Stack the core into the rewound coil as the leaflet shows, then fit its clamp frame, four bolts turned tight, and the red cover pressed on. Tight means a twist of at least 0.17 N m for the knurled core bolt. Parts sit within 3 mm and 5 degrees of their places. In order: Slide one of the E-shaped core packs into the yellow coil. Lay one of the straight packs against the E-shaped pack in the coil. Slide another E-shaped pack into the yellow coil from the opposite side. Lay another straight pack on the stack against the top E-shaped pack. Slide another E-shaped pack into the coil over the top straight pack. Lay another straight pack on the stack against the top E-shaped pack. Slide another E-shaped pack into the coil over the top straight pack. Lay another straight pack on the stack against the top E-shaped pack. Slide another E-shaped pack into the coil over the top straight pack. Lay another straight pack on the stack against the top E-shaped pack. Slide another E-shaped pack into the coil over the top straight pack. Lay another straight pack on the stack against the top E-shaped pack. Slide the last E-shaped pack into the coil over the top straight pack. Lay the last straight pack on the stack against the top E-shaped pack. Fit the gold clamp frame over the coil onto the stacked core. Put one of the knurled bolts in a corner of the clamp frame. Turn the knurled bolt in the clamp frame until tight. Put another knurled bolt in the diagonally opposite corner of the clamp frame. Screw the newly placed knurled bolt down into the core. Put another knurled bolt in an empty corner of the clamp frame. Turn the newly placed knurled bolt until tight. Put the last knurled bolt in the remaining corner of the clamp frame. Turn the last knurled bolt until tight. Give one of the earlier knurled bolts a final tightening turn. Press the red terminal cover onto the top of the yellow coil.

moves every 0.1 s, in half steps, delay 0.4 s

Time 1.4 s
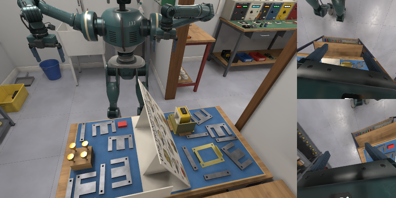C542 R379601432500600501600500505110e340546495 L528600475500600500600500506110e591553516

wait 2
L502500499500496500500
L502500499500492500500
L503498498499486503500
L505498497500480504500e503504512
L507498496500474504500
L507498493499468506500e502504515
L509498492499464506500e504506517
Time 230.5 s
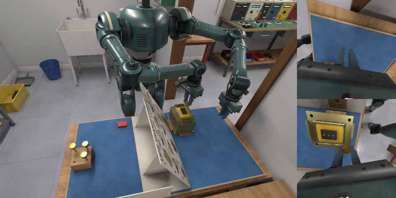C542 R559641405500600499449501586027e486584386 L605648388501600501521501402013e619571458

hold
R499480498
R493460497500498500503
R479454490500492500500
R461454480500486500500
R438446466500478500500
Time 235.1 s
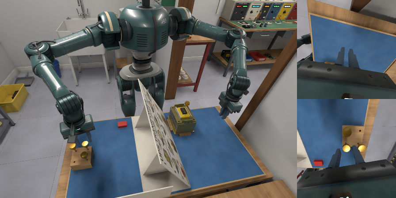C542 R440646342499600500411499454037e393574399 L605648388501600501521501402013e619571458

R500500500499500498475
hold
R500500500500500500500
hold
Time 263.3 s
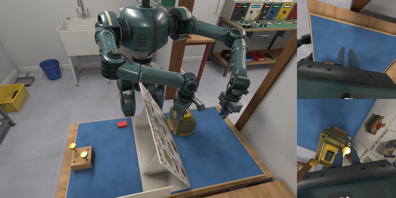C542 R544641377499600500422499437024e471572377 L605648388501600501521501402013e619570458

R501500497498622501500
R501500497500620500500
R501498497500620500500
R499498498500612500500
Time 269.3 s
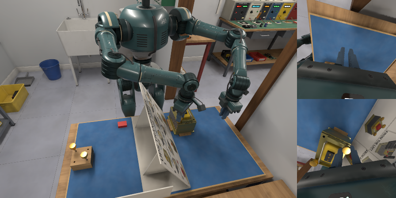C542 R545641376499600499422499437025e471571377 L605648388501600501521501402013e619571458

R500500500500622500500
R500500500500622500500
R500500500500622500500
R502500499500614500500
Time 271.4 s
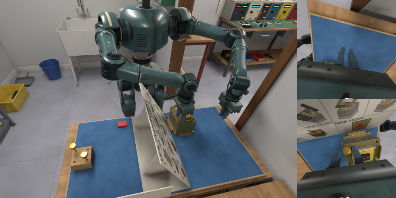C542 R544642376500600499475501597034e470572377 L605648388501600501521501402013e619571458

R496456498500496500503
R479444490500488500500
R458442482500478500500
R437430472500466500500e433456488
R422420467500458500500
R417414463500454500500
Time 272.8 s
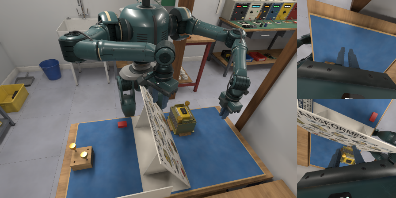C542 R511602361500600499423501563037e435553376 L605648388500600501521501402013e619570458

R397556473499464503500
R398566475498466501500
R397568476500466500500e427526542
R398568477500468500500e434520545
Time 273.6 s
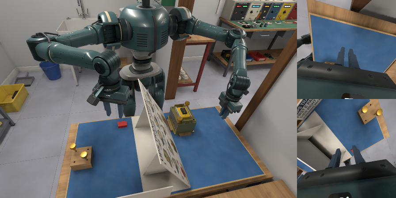C542 R468613349500600500401500512037e402562390 L605648388501600501521501402013e619571458

R401566475500468500500
R416556480498472501500
R434544485498478501500
R456530490498486501500e494498509
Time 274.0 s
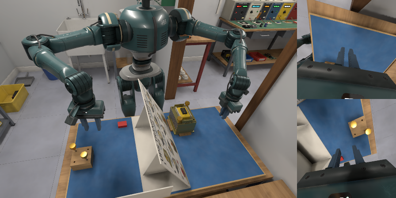C542 R446628344500600499401500487037e392568399 L605648388501600501521501402013e619571458

R477516493500492500500
R491506496
hold
hold
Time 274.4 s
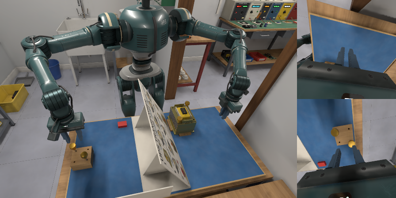C542 R428640339500600499405500469037e389569402 L605648388500600501521501402013e619571458

hold
hold
hold
hold
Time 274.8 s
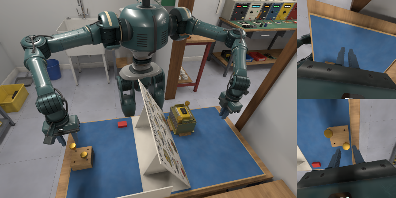C542 R427641339500600499406500467037e389569402 L605648388501600501521501402013e619570458

R503512501
R503522501
R500528500
R499528498
R500522500
R500514500
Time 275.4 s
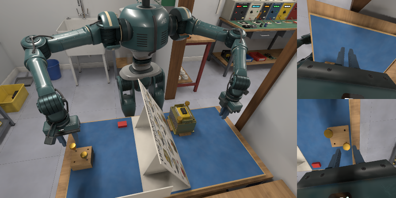C542 R428643339500600500406500467037e389569402 L605648388501600501521501402013e619570458

R500508500
hold
hold
R500500500500500500476
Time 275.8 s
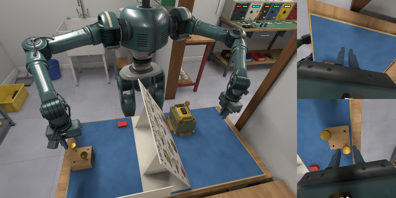C542 R427648339500600500406500467037e390570401 L605648388501600501521501402013e619570458

hold
hold
hold
hold
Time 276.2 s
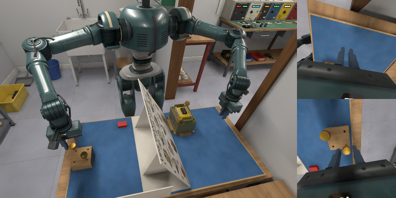C542 R427648339500600499406500467033e390570401 L605648388501600501521501402013e619570458

hold
R500472500
R500446500
R504428502500494500500
R512424507500486500500
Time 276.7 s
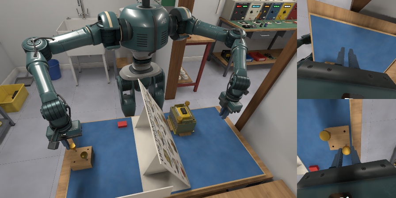C542 R427648339500600499406500467024e390570401 L605648388501600501521501402013e619570458

R531418516500466500500
R550416527501444502500
R564410533501428502500
R570404536500420500500
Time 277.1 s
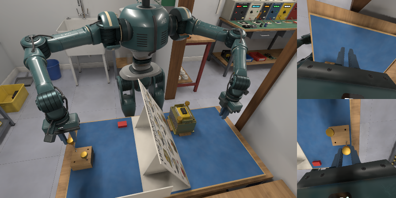C542 R429635340500600499407500463024e388568403 L605648388501600501521501402013e619570458

R571402538500418500500e520474480
R571402538501418502500
R574400538501418502500
R574402538502418499500
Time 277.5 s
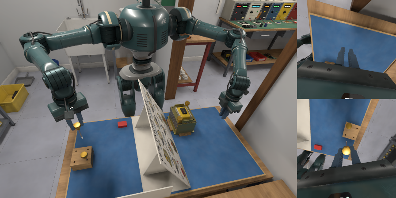C542 R441615346500600499436499423024e390565402 L605648388501600501521501402013e619570458

R570404536502418499500
R570402536500418500500e550456466
R571400538500418500500e552436474
R572404539500418500500e554414487
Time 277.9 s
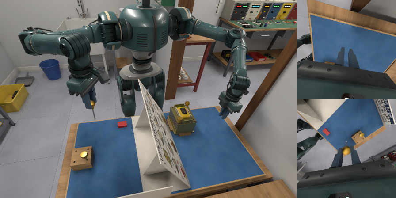C542 R457594354499600499493499400024e396559395 L605648388501600501521501402013e619570458

R572420539500418500500e553412497
R570440536500420500500e549424502
R570468536502418499500e550446497
R571498538500416500500e548476486
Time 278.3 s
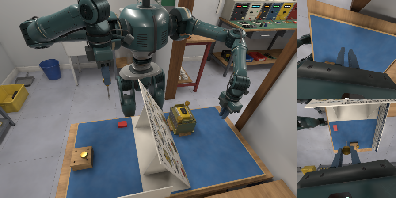C542 R474570363499600499558499419024e407545390 L605648388501600501521501402013e619571458

R574534538500414500500e547500477
R577562539500412500500e553514471
R580578539500410500500e553524468
R580584539500410500500e559526470
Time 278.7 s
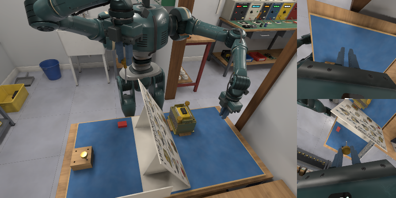C542 R489566372499600499595500468024e418534389 L605648388501600501521501402013e619570458

R581590541500408500500e566532470
R579590542502408499500e573536473
R579588542502408499500e578538477
R581590541500408500500e584546480
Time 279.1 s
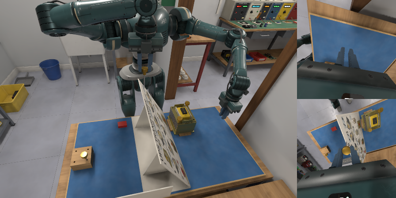C542 R504581379499600499597501526024e430538382 L605648388501600501521501402013e619570458

R580590539500408500500e589560484
R577586539500410500500e585558491
R568574535499422498500e573546499
R553560528499438498500e560532505
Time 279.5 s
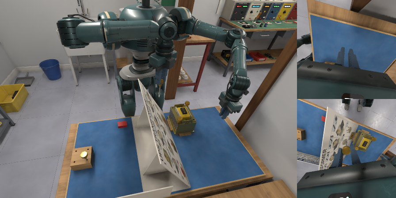C542 R522600388499600499557501582024e448546377 L605648388501600501521501402013e619570458

R535540518500458500500
R520520509502478499500
R507508503
R500502500500498500500
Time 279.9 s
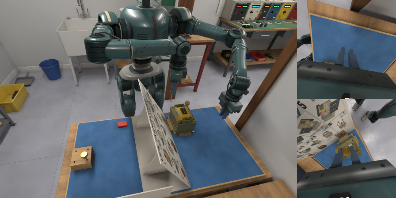C542 R536617396499600499503501600024e464557376 L605648388501600501521501402013e619570458

hold
hold
hold
hold
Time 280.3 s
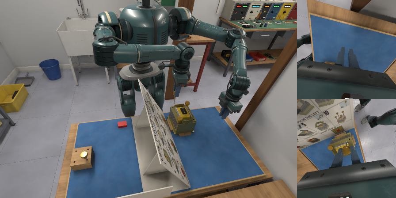C542 R539620397499600500492500600024e467559376 L605648388501600501521501402013e619571458

hold
R503510512499500503500
R505520523500500504500
R504526521500500504500
R502524511
R499520503
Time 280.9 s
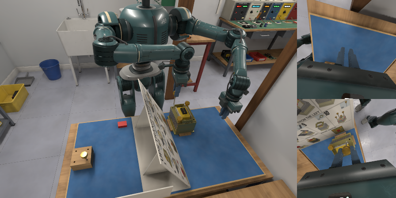C542 R539620398499600499493501600024e467559377 L605648388501600501521501402013e619571458

R500516500
R500516500
R500516500
R500512500
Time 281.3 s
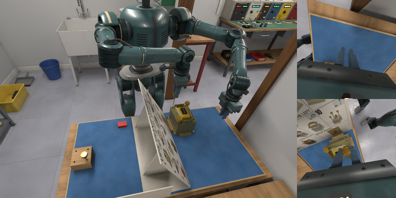C542 R539625401497600500493500600024e470561377 L605648388501600501521501402013e619571458

hold
hold
hold
R502510499
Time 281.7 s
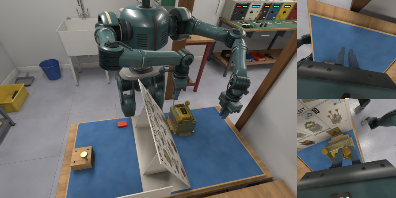C542 R539629401497600500493500600024e470563377 L605648388501600501521501402013e619571458

R502524499
R500534500
R500536500
R500534500
R500532500
